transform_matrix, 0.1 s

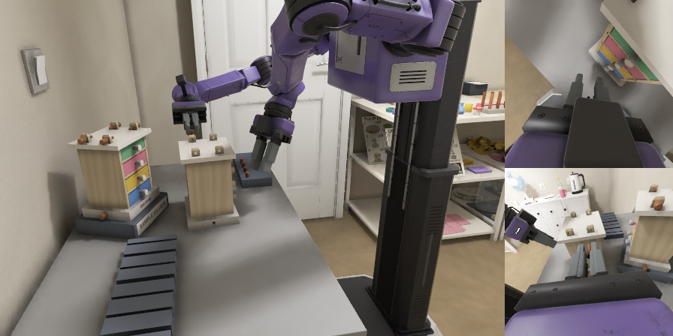R 555 -6 188, -8 97 -24, 100 9 3, 11. L 395 135 117, 38 33 -86, 66 -75 0, 24. Base. Camera 520 936 428, -12 -92 -36, -99 14 -3
right matrix: -0.046 0.996 -0.077 0.555 0.236 0.086 0.968 -0.006 0.971 0.027 -0.239 0.188; gripper: 0.011
left matrix: 0.652 0.657 0.380 0.395 0.567 -0.754 0.331 0.135 0.504 0.000 -0.864 0.117; gripper: 0.024
base: 0.000 0.000 0.000

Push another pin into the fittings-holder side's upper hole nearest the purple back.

right matrix: -0.011 0.996 -0.086 0.560 0.168 0.086 0.982 0.028 0.986 -0.003 -0.168 0.193; gripper: 0.010
